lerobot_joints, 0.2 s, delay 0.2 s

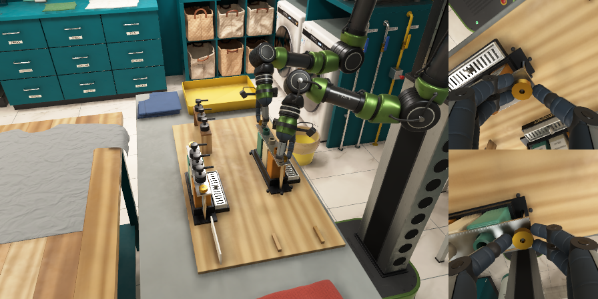R joints -5 3 101 38 -94 109, 490 -118 152, -1 -1 -100, -13 -99 1, 23, tips 0 -23 144, 12 18 146, -12 18 146. L joints -24 4 101 -38 -93 -109, 492 108 154, -1 -1 -100, 60 80 -1, 22, tips 0 20 144, 12 -20 146, -12 -18 146. Torso joints 838. Base. Camera 856 943 835, -16 -79 -59, -98 21 -1
{"right_j1.pos": -5.0, "right_j2.pos": 3.5, "right_j3.pos": 100.9, "right_j4.pos": 38.5, "right_j5.pos": -93.6, "right_j6.pos": 108.8, "right_grip.pos": 18, "right_thumb_x.pos": 0.0, "right_thumb_y.pos": -22.5, "right_thumb_z.pos": 144.4, "right_index_x.pos": 11.5, "right_index_y.pos": 17.7, "right_index_z.pos": 145.9, "right_middle_x.pos": -11.5, "right_middle_y.pos": 18.1, "right_middle_z.pos": 146.3, "left_j1.pos": -24.3, "left_j2.pos": 3.9, "left_j3.pos": 100.7, "left_j4.pos": -38.1, "left_j5.pos": -93.3, "left_j6.pos": -109.0, "left_grip.pos": 17, "left_thumb_x.pos": 0.0, "left_thumb_y.pos": 20.0, "left_thumb_z.pos": 143.9, "left_index_x.pos": 11.5, "left_index_y.pos": -20.4, "left_index_z.pos": 146.5, "left_middle_x.pos": -11.5, "left_middle_y.pos": -17.7, "left_middle_z.pos": 145.6, "t1.pos": 838.0, "forward.pos": 0.0, "left.pos": 0.0, "turn_left.pos": 0.0}

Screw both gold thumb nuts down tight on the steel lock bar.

{"right_j1.pos": -4.9, "right_j2.pos": 7.8, "right_j3.pos": 95.9, "right_j4.pos": 41.5, "right_j5.pos": -108.4, "right_j6.pos": 89.3, "right_grip.pos": 14, "right_thumb_x.pos": 0.0, "right_thumb_y.pos": -20.1, "right_thumb_z.pos": 145.5, "right_index_x.pos": 11.5, "right_index_y.pos": 15.5, "right_index_z.pos": 146.9, "right_middle_x.pos": -11.5, "right_middle_y.pos": 15.0, "right_middle_z.pos": 146.2, "left_j1.pos": -24.7, "left_j2.pos": 8.5, "left_j3.pos": 95.3, "left_j4.pos": -41.4, "left_j5.pos": -108.5, "left_j6.pos": -89.4, "left_grip.pos": 0, "left_thumb_x.pos": 0.0, "left_thumb_y.pos": 0.1, "left_thumb_z.pos": 135.6, "left_index_x.pos": 11.5, "left_index_y.pos": -2.6, "left_index_z.pos": 139.9, "left_middle_x.pos": -11.5, "left_middle_y.pos": -2.1, "left_middle_z.pos": 139.8, "t1.pos": 837.9, "forward.pos": -0.1, "left.pos": 0.1, "turn_left.pos": 0.0}
